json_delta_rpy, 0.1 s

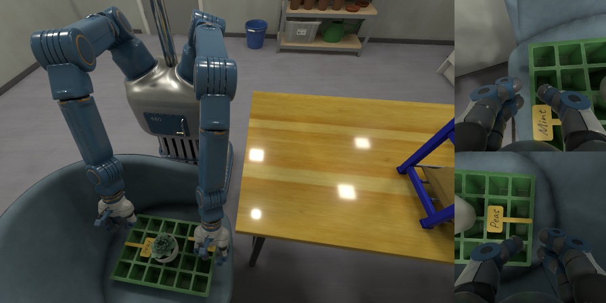R 589 -38 604, 39 0 -92, 0 -100 0, 19, tips 0 -21 116, 15 20 117, -15 20 117. L 632 280 574, 53 5 -85, 0 -100 -5, 19, tips 0 22 116, 15 -20 117, -15 -20 117. Camera 768 371 1292, -61 -12 -78, -15 99 -3

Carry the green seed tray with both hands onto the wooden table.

{"right": {"position": {"x": 0.3, "y": -0.2, "z": -12.6}, "grip": 0.18}, "left": {"position": {"x": 0.6, "y": 0.9, "z": -2.9}}}
